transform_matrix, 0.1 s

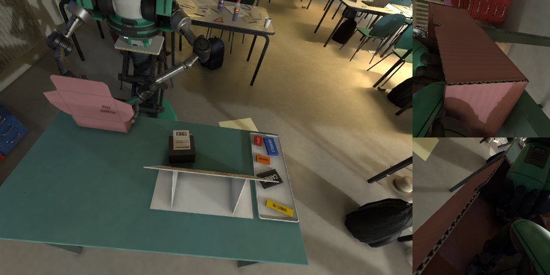R 569 -44 797, 27 3 -96, -6 100 1, 0, tips 9 41 122, 21 43 122, 3 51 126, -12 51 122, -28 53 109. L 574 101 801, 62 4 -78, 0 100 5, 8, tips 14 -36 124, 21 -58 125, 4 -59 125, -12 -60 121, -28 -59 109. Base. Camera 1220 448 1557, -62 6 -78, -7 99 13
right matrix: -0.960 -0.063 0.272 0.569 -0.057 0.998 0.031 -0.044 -0.273 0.014 -0.962 0.797; gripper: 0.000; thumb: 0.009 0.041 0.122; index: 0.021 0.043 0.122; middle: 0.003 0.051 0.126; ring: -0.012 0.051 0.122; little: -0.028 0.053 0.109
left matrix: -0.783 0.002 0.622 0.574 0.034 0.999 0.039 0.101 -0.621 0.051 -0.782 0.801; gripper: 0.008; thumb: 0.014 -0.036 0.124; index: 0.021 -0.058 0.125; middle: 0.004 -0.059 0.125; ring: -0.012 -0.060 0.121; little: -0.028 -0.059 0.109
base: 0.000 0.000 0.000

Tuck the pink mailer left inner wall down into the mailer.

right matrix: -0.965 -0.028 0.260 0.572 -0.027 1.000 0.011 -0.050 -0.260 0.003 -0.966 0.788; thumb: 0.009 0.043 0.122; index: 0.022 0.048 0.125; middle: 0.003 0.050 0.126; little: -0.027 0.054 0.109
left matrix: -0.767 0.009 0.641 0.576 0.041 0.999 0.035 0.103 -0.640 0.054 -0.766 0.786; gripper: 0.000; thumb: 0.016 -0.038 0.123; index: 0.021 -0.059 0.125; middle: 0.004 -0.058 0.125; ring: -0.012 -0.055 0.121; little: -0.028 -0.057 0.109
